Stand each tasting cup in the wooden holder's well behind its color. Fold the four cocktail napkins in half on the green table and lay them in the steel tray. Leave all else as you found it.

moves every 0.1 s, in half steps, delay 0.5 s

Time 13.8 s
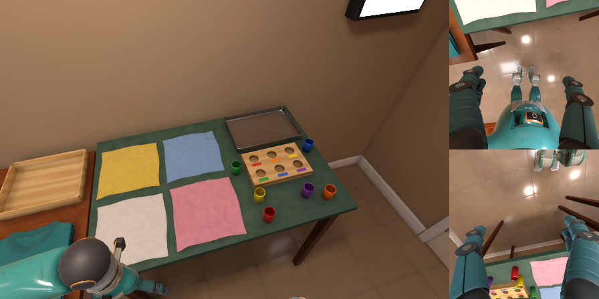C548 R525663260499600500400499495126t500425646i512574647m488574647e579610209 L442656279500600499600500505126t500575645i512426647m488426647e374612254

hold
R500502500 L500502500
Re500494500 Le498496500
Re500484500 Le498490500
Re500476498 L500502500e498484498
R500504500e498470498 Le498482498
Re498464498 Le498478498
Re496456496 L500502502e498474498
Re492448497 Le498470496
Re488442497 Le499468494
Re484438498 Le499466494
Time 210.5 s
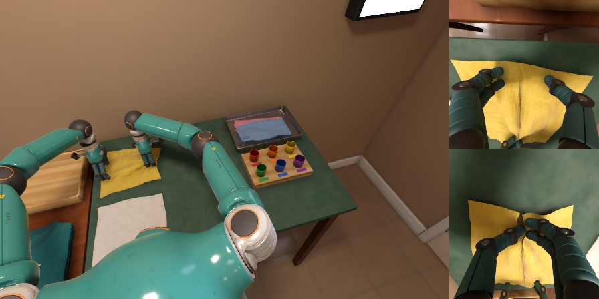C548 R416700412502600498528498404000t500494643i512510645m488509645e482638379 L369701402500600498475502597066t500542646i512459647m488460646e359621333

hold
hold
L506500501
L512500501
L514502503
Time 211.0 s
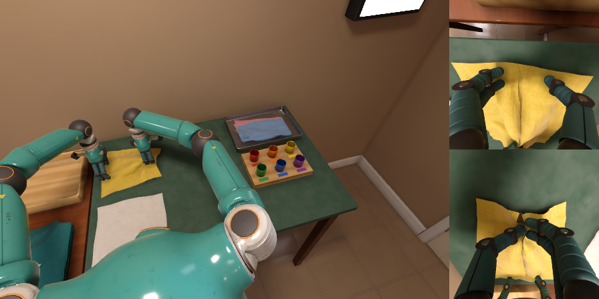C548 R416697413502600500528499404000t500494643i512509645m488509645e482637379 L369701402500600498475502597066t500542646i512459647m488460646e359621333

L512502503
L508504501
L504506500
L504508500
L504508500
hold
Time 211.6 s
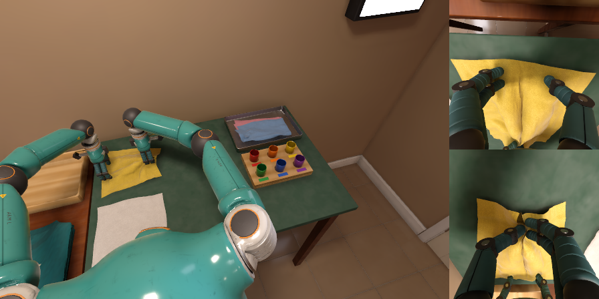C548 R416697413502600500528499404000t500494643i512509645m488509645e482637379 L371702402500600498475502597066t500542646i512459647m488460646e360621333

hold
hold
hold
hold
L500502504t500496500i500504500m500504500
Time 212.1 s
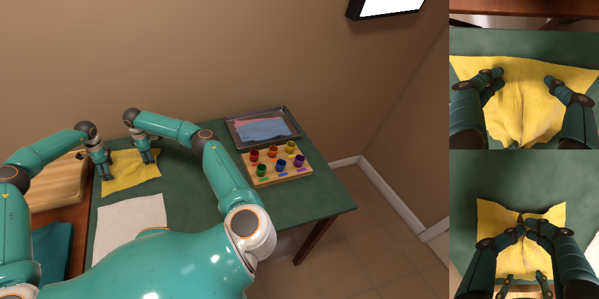C548 R416697413502600500528499404000t500494643i512509645m488509645e482637379 L373703402500600498475502597066t500542646i512459647m488460646e360622334

L499502506t500488500i500512500m500512500
L499502506t500488500
L499502506t500488500i500512500m500512500
L498504504t500497499i500502500m500502500
L498504504t500493498i500505499m500505499
L498504504t500491498i500506499m500505499
L497502506
L497502508i500507499m500504499
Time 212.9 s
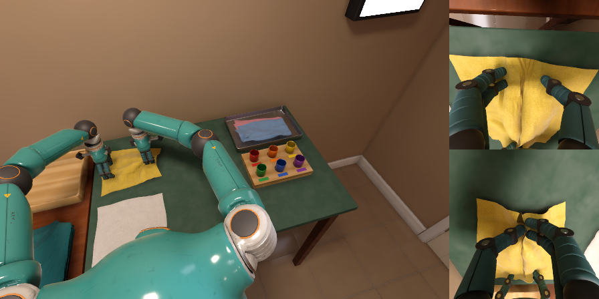C548 R416698413502600500528499404000t500494643i512509645m488509645e482637379 L373703403500600498475502597051t500535646i512466647m488468647e361623334

L497502508t500497499i500506499m500504499
L497502508t500497500i500506500m500504500
L497502508i500505499
Lt500505502i500500501m500497502
Li500499501m500496502
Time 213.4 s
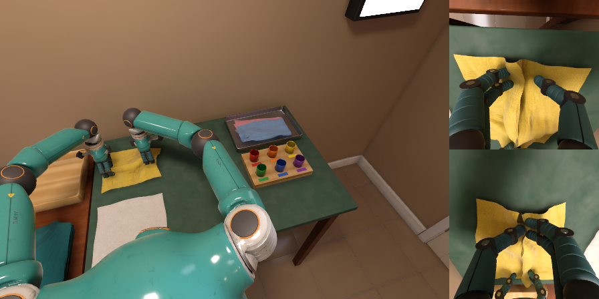C548 R416698413502600500528499404000t500494643i512509645m488509645e482637379 L372703405500600498475502597032t500523644i512472646m488476646e363624335

Lm500496501
Lt500504501
hold
L500500500t500504500m500496500
Lt500504501
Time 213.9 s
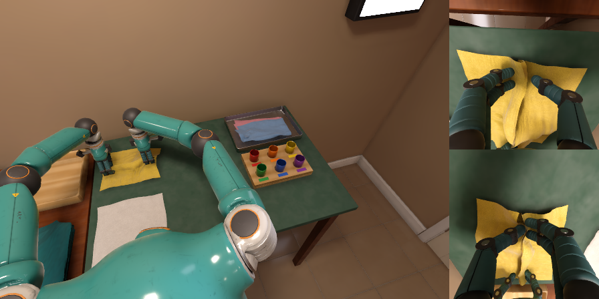C548 R416697413502600500528499404000t500494643i512509645m488509645e482637379 L372703406500600498475502597028t500521644i512476646m488477646e365625336

Lt500504501i500499500
Lm500499500
Lm500502500
hold
Lt500496500i500505500m500505500
L500502500496500498500t500495500m500505500
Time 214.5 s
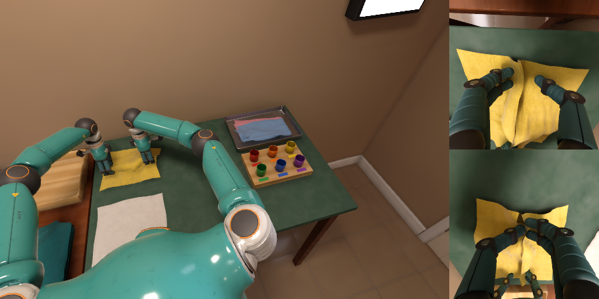C548 R416698413502600500528499404000t500494643i512509645m488509645e482637379 L372703406500600498475502597035t500526645i512476647m488473647e364625336

L500504498t500495500i500505500m500505500
L503504494496500498500t500494500i500505500m500505500
L503504492i500505500m500505500
L503506492t500494500i500505500m500505500
L501506492t500493499i500505500m500505500
L503506490t500493499i500505500m500505500
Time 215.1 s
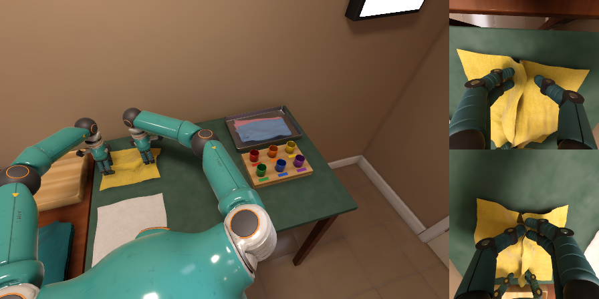C548 R416697413502600500528499404000t500494643i512509645m488509645e482637379 L372703406501600497475503597030t500525646i512478647m488477647e365625336

L503506490t500493499i500505500m500505500
Lt500494500i500505500m500505500
L501504492t500494500i500506500m500505500
L501506490t500493500i500506500m500505500
L501506490t500493499i500506500m500505500
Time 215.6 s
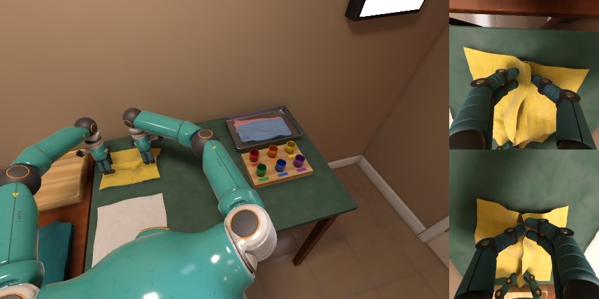C548 R416698413502600500528499404000t500494643i512509645m488509645e482637379 L372703405501600496475504597020t500521646i512485647m488484647e364625336

Lt500492499i500506500m500506500
Lt500492499i500507499m500506500
Lt500496499i500504499m500507500
Lt500492497i500506497m500504498
Lt500488495i500509496m500507496
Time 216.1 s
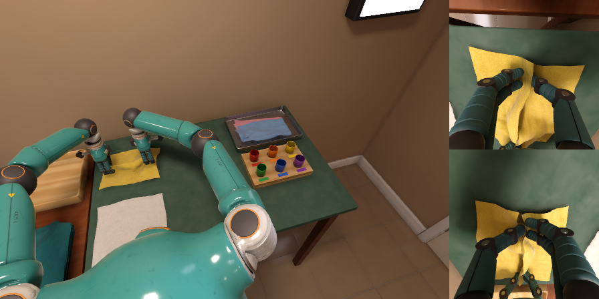C548 R416698413502600500528499404000t500494643i512509645m488509645e482637379 L373703404501600496475504597006t500514647i512492647m488491647e363624335

Lt500487495i500510496m500507496
hold
hold
hold
R500496502 Lt500487495i500510496m500507497
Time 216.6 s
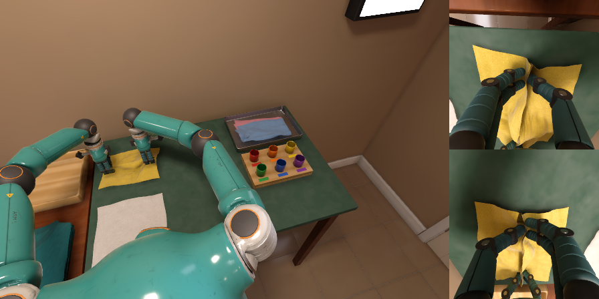C548 R416697413502600500528499404000t500494643i512509645m488509645e482637379 L373702403501600496475504597002t500513648i512494648m488495648e362623335

R498494504502500500500 L500506498t500485493i500512495m500509496
R498492504 L500502498500500500500t500484493m500510496
R498494504502500502500 L500496500502500500500
R500492504502500502500 L500488500504500502500
R500492504 L500482502504500502500
R500492504502500500500 L498480502504500502500i500512495
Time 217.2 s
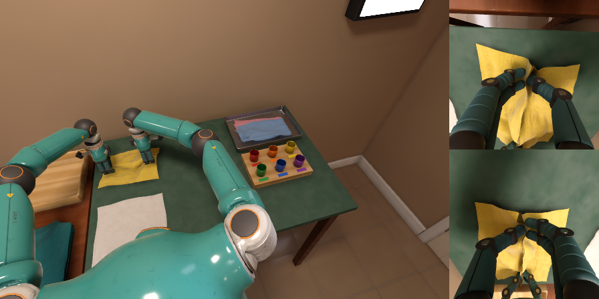C548 R416697413502600500528500404000t500494643i512509645m488509645e482637379 L373702403501600496475504597000t500512647i512495648m488496647e362623335

R498494502504500500500 L500480502504500502500
R500494502 L500480502504500502500
R500492502502500502500 L498480502506500499500
R498492504502500502500 L498480502506500499500
R498494504 L500480502504500502500
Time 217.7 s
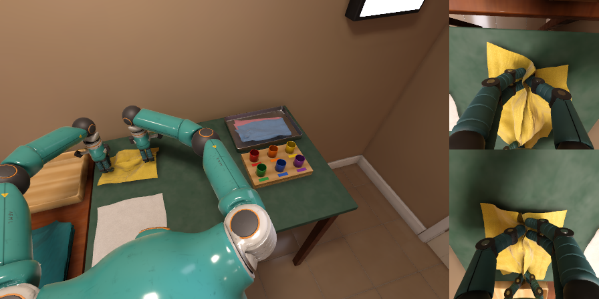C548 R416695414501600502528502404000t500494643i512509645m488509645e483636380 L373699403500600498475502597000t500509646i512496648m488496647e361621334

R498494502502500500500 L500480502504500502500
R500494502502500502500 L500482500504500502500
R500492502502500502500m500494499 L500486500
R500494504 L500492500
R500496502502500500500t500505498
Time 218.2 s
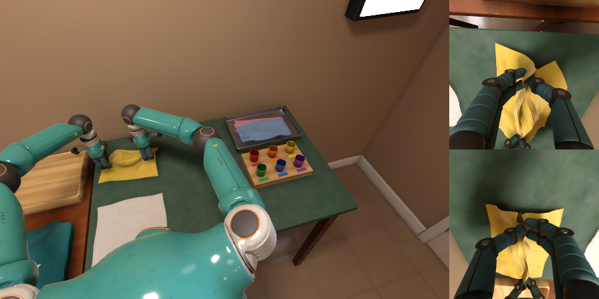C548 R416693415500600505528504404000t500494643i512509645m488509645e483635380 L372694404500600503475497597000t500509646i512496648m488496647e359617332

Ri500496499
Rt500506498 L500500500
hold
Rm500494498
Ri500495498 L500500500502500500500
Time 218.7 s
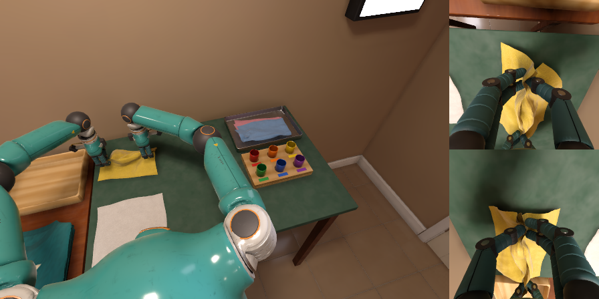C548 R416691416500600506528506404000t500494643i512509645m488509646e484634380 L372690404499600505475494597000t500509646i512496648m488496647e358614331

R500500502t500506497m500493497
R498492504502500500500 L498492504502500502500
R499484508504500502500 L499486508504500502500
R499478510508500503500 L497478510508500501500
R499474514510500503500 L497474512510500503500
R497472514508500503500 L497470514510500503500
R497472514508500503500 L497472514510500503500
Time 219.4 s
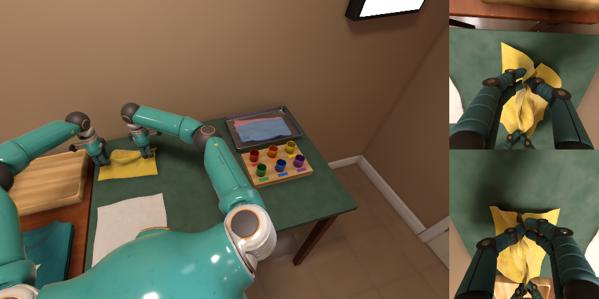C548 R416691416500600507528507404000t500494643i512509645m488509646e484633380 L372690404499600506475494597000t500509646i512496648m488496647e357613330

R500474516510500503500 L497474514510500503500
R500474520512500503500 L500474516510500503500
R500476520512500503500 L500476520510500503500
R500476520513500505500 L500478522512500503500
R502478522513500505500 L500478522512500503500
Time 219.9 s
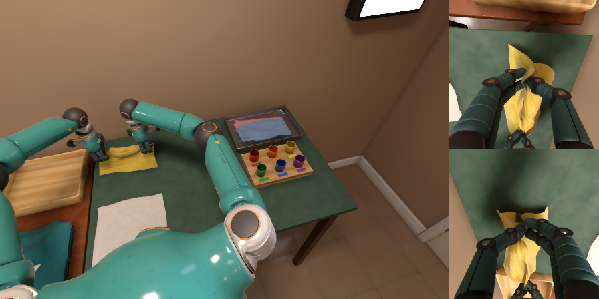C548 R415685419498599514528514405000t500494643i512509645m488508646e485631381 L372684408497599513475486596000t500509646i512496648m488496647e357610329

R502480522510500503500 L502478520512500503500
R502484518508500503500 L502484516510500503500
R501488512506500501500 L499490512506500503500
R501494506504500502500
L500498502502500500500
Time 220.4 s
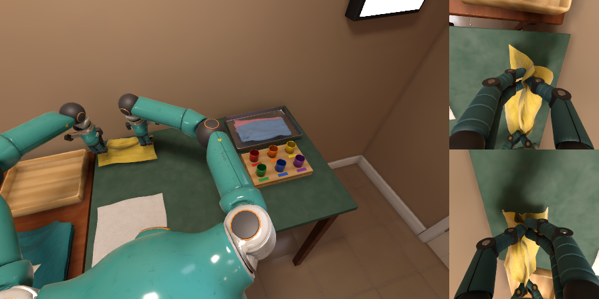C548 R415678425495597524527525407000t500494643i512509645m488508646e487627381 L372677413494597523475476594000t500509646i512496648m488496647e357607328

hold
hold
hold
hold
hold
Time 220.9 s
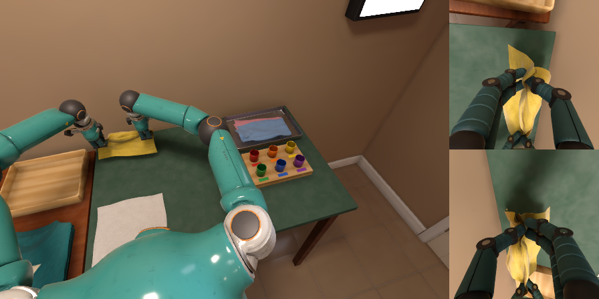C548 R415674429492595531527532409000t500494643i512509645m488508646e489626382 L372674417492595530476469592000t500509646i512496648m488496647e357605328

hold
hold
hold
hold
hold
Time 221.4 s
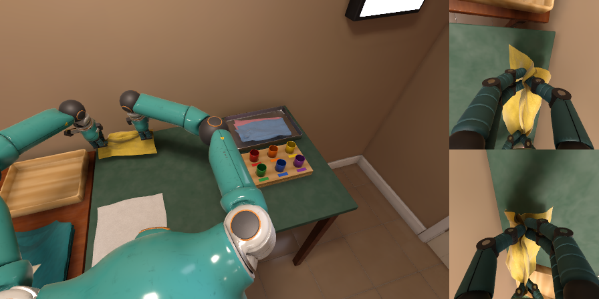C548 R415674429492595531527532409000t500494643i512509645m488508646e489626382 L372673417492595531476468592000t500509646i512496648m488496647e357605328

R502510498 L500510498
R502522496 L502522496
R504532496 L502532496
R503532492 L501534494
R505532487e510510503 L503534488
R506528481 L504530483
R509520473498500498500 L506522475498500500500
R511518469 L507518469
R511514467 L509512467e489484487
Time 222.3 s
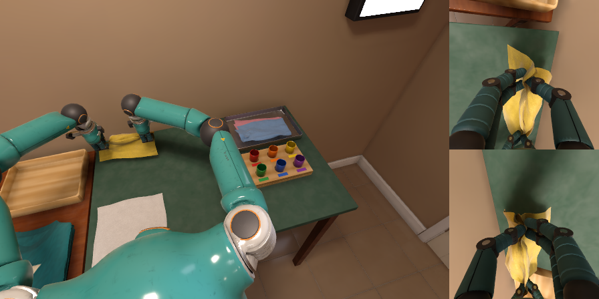C548 R416678428492595531526532409000t500494643i512509645m488508646e490628382 L372678416492595531476468592000t500509646i512496648m488496647e356607328

R511512467498500500500 L509510467498500498500
R511512467 L509512467
R509514469496500498500 L509514467498500500500
R509520471 L509516469496500500500
R509522473496500498500 L509518471496500498500
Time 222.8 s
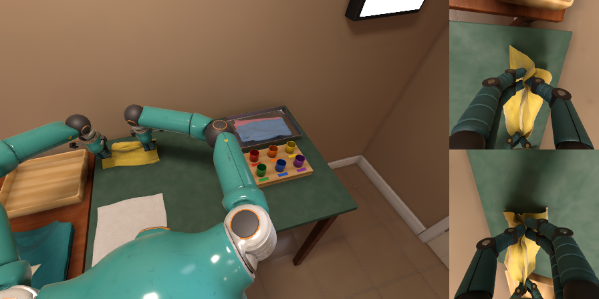C548 R418685423493595531527531409000t500494643i512509645m488508646e494631383 L373685411492595530476469592000t500509646i512496648m488496647e354608326

R509522473496500498500 L507522471496500498500
R509524473494500499500 L507522471494500499500
R509524473494500499500 L507522473494500499500
R509522473496500498500 L507522473496500498500
R509522473496500498500 L507524471496500498500
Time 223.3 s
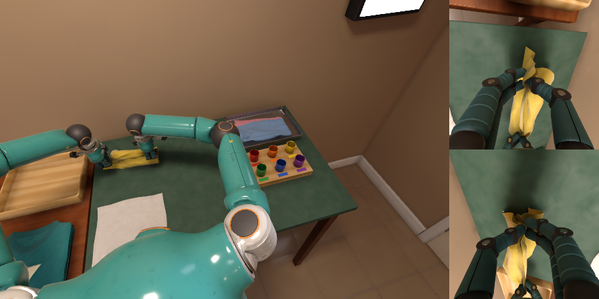C548 R420689414493596529527530408000t500494643i512509645m488508646e498633384 L376688402492596528476471592000t500509646i512496648m488496647e350605322

R509522473494500499500 L507522471494500499500
R510524475494500499500 L507522473494500499500
R508522475496500498500t500506498 L508522475496500498500
R506520479496500498500 L504520480496500498500
R504512483 L502514484
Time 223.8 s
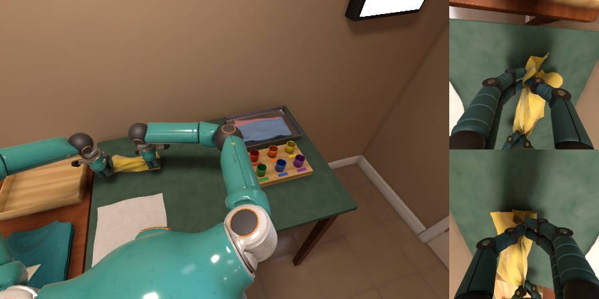C548 R422695407494597525527525407000t500494643i512509645m488508646e501637384 L378694394494597524476475594000t500509646i512496648m488496647e348606321

R503508492498500498500
L502502498
R500502500t500506497
hold
hold
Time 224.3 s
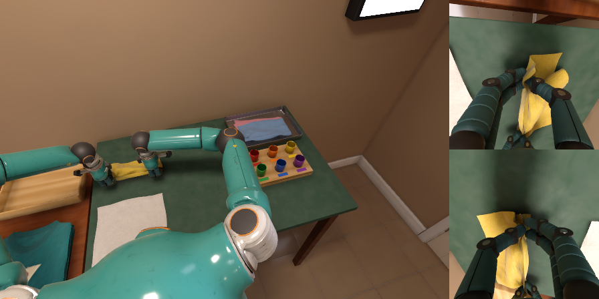C548 R424701400495598521527521406000t500494643i512509645m488508646e503640384 L379700387495598520475479595000t500509646i512496648m488496647e347607320

L498500500496500500500t500487494
L498500500494500499500t500493496i500504497m500503497
L498500502494500499500t500505498i500492498m500491499
L498500502494500499500t500513499i500483499m500483499
L500500502494500499500t500515500i500482499m500482500
L500500502494500497500t500510501i500488501m500488501
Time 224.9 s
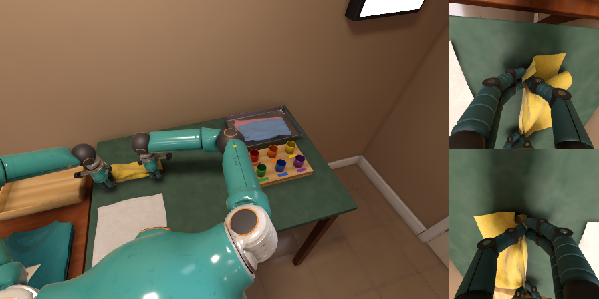C548 R425702399496598520528520406000t500494643i512509645m488508646e502641384 L380701386495598520475480595000t500509646i512496648m488496647e347608320

L500502500494500497500
L498502500494498499500m500499500
L500500502494500499500t500499500
L500500502494500499500t500499500
hold
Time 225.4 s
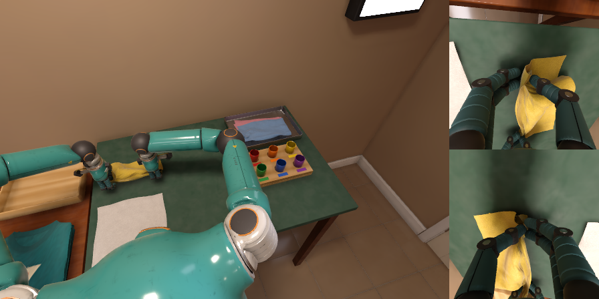C548 R425702399496598520528520406000t500495643i512508645m488508646e502641384 L380701386496599514475486596020t500520645i512483646m488483646e348609321

hold
hold
R500500500498500500500t500504498i500497499m500496498
R500500500496500498500t500495501i500504501m500504500
R498502500494500499500t500485502i500512501m500512501
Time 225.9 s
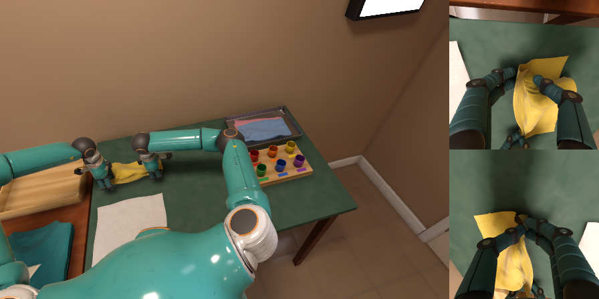C548 R425702399496598520528520406000t500495643i512508645m488508646e503641384 L380701386498600508475492596028t500523646i512478647m488478646e349610323

R498502500494500499500t500482502i500514501m500515501
R500500502494500499500i500511501
R500498502494500499500
R500500500494500499500
R498500500494500497500
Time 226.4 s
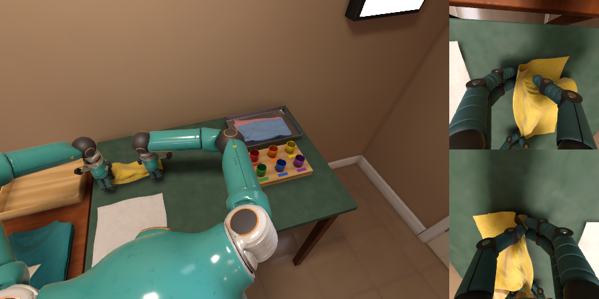C548 R425702399497598518528518406000t500492644i512510645m488509645e502641384 L379701386498600508475492596028t500523646i512478647m488478646e349610323

R498500502494500497500
R498500500494500499500
hold
hold
R502500498510500503500 L500498498510500503500
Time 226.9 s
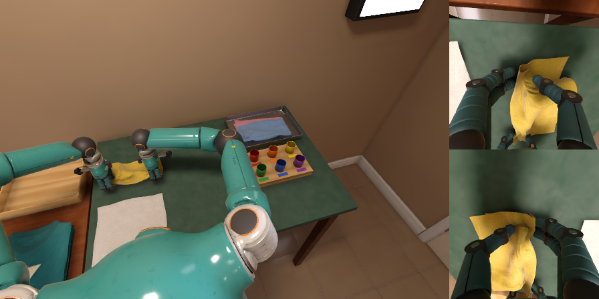C548 R425702399498599512528512405029t500476645i512523647m488523646e501641384 L379701386498600508474492596028t500523646i512478647m488478646e349610323

R502498496521500506500 L500498498521500506500e492476485
R503496494525500508500 L502496496527500507500
R503496494525500508500e518490504 L503498494527500507500
R504500496525500508500 L503498494525500508500
R502498496525500508500 L502498496525500508500
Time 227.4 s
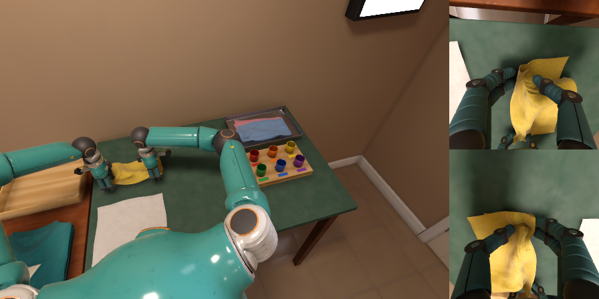C548 R425702399498599511528511405029t500476645i512523647m488523646e501641384 L379701386497599510474489596028t500523646i512478647m488478646e348610322

R502498496527500507500 L502496496527500507500
R502500496525500508500 L502498496525500506500
R502500496515500505500 L502500498514500503500
hold
hold
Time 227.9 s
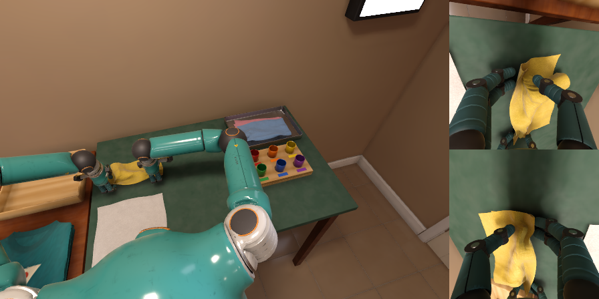C548 R425701398492594532527533409029t500476645i512523647m488523646e504640384 L380700386491594532476467591028t500523646i512478647m488478646e346605318

R500502500t500504500i500496500m500496500 L502500498t500496500i500505500m500504500
R500502496i500495500m500495500 L502502496t500495500i500506500
R501504494498500500500t500504500i500495500 L502502496498500500500t500495500i500506499m500504500
R501504494t500504500i500495500m500495500 L500504496t500495500i500506499m500505500
R502504496498500498500t500504500i500495500m500495500 L502504496t500495500i500506500
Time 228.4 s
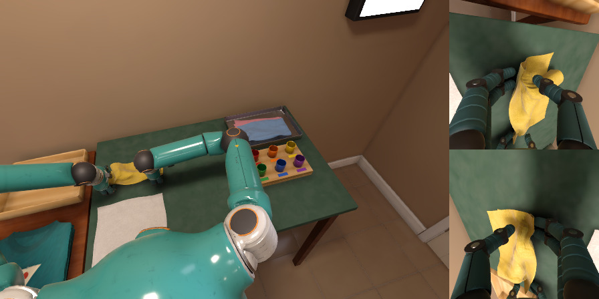C548 R425701398489588545525547415029t500476645i512523647m488523646e506640384 L380700385488589544477454586028t500523646i512478647m488478646e344605316

R502504496498500498500t500504500i500495500m500495500 L502504496498500498500t500495500m500505500
R501504494t500504500i500495500m500495500 L502502496t500495500i500505500m500505500
R501504494498500500500t500504500i500495500m500495500 L500502496498500500500t500495500i500505500m500505500e504494502
R502504496t500504500i500495500m500495500 L502502496498502500500t500495500i500505500m500505500
R502502496498500500500t500504500i500495500m500495500 L502502498t500495500i500505500m500505500
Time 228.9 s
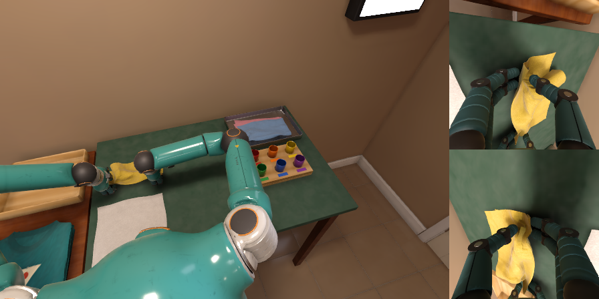C548 R425701397489589544525546415018t500482645i512517647m488517646e506641384 L380700384488589544477455586015t500516646i512485646m488484646e344605316

Rt500504500i500495500m500495500 Lt500495500i500506500m500505500
Rt500504500i500495500m500495500 Lt500494500i500506500m500505500
Rt500504500i500494500m500495500 Lt500493499i500507499m500506499
Rt500505500i500494500m500494500 Lt500498499m500508499
Rt500506500i500494499m500493499 Lt500495498i500506498m500504499
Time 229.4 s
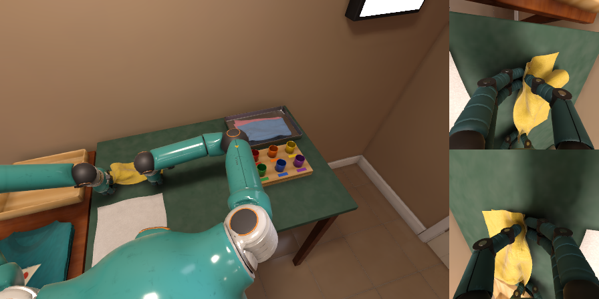C548 R426702395489590543525544414005t500488645i512510647m488510647e506641384 L381701383489590542477456587000t500509646i512492647m488491647e344604316

Rt500505498i500495498m500495498 Lt500490496i500508496m500506497
Rt500509496i500491496m500491496 Lt500486494i500510495m500508495
Rt500512494i500489495m500489495
Rt500512495 Lm500509496
hold
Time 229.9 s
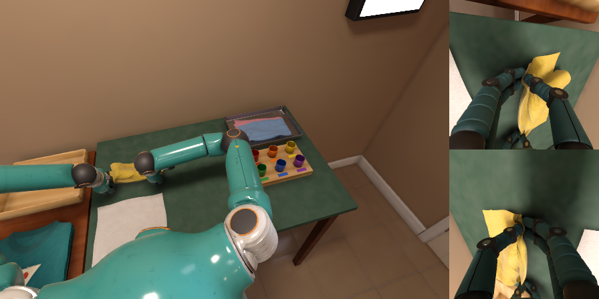C548 R426702395489590542525544414000t500490647i512505648m488506648e506641384 L381701383489590542477457587000t500509648i512495649m488493648e344605316

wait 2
R499494506 L499494506498500500500t500487494i500511495
R497486512498500498500i500489495 L495486511i500512495
R496480518t500513494 L494478517498498498500
R494478521498500500500m500489495 L494478519
R494476523498500500500 L494476521498500500500
R494476521 L494476519
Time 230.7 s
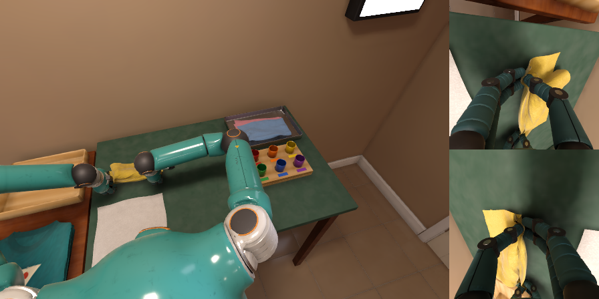C548 R426702395489590542525544414000t500491647i512504648m488506648e506641384 L381701383489590542477457587000t500507647i512494648m488493647e344605316

R496476520 L494476519498500500500
R496476520498500498500 L492476519498500498500
R496476522 L494476521498500498500
R494474523498500500500 L494474521498500500500
R497472526496500500500 L496470524496500498500
